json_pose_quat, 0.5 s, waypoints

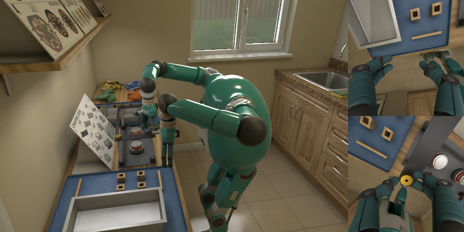R 416 91 188, 0 0 -100, 54 -84 0, 30, tips 0 -24 145, 12 23 147, -12 24 147. L 360 343 199, 1 1 -100, -25 -97 -1, 57, tips 0 38 145, 12 -37 147, -12 -37 147. Base. Camera 456 1148 775, -13 -89 -43, -99 15 -1
{"right": {"position": [0.416, 0.091, 0.188], "rotation": [0.002, -0.959, -0.283, 0.000], "gripper": 0.030, "thumb": [0.000, -0.024, 0.145], "index": [0.012, 0.023, 0.147], "middle": [-0.012, 0.024, 0.147]}, "left": {"position": [0.360, 0.343, 0.199], "rotation": [0.006, -0.992, 0.125, -0.002], "gripper": 0.057, "thumb": [0.000, 0.038, 0.145], "index": [0.012, -0.037, 0.147], "middle": [-0.012, -0.037, 0.147]}, "base": [0.000, 0.000, 0.000]}

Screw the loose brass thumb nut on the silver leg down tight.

{"right": {"position": [0.415, 0.089, 0.188], "rotation": [0.004, -0.654, -0.756, -0.003], "index": [0.012, 0.023, 0.146]}, "left": {"position": [0.360, 0.342, 0.199], "gripper": 0.058, "index": [0.012, -0.038, 0.147]}}
